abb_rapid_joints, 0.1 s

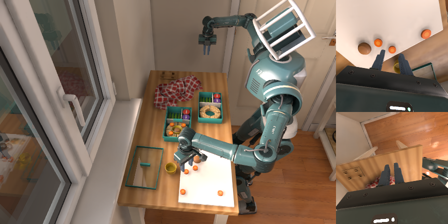R joints 117 84 -105 115 -83 100 -58, 359 -401 154, -1 -1 -100, -100 1 1, 13. L joints 82 72 -84 94 -92 89 -24, 449 424 61, -1 -1 -100, 71 70 -1, 38. Torso joints 416. Base. Camera 438 1136 1099, 9 -71 -70, -100 -10 -3
T_ROB_R: MoveAbsJ [117.4,84.2,-105.5,115.2,-82.6,100.0,-58.1], vmax, fine, tool0;
T_ROB_R: g_MoveTo 12.5;
T_ROB_L: MoveAbsJ [82.2,71.8,-84.1,93.5,-91.9,89.2,-24.0], vmax, fine, tool0;
T_ROB_L: g_MoveTo 38.3;
Set_torso [415.7];
Set_base [0.0,0.0,0.0];

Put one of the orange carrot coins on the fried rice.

T_ROB_L: MoveAbsJ [81.6,71.9,-84.2,93.7,-92.3,88.1,-24.0], vmax, fine, tool0;
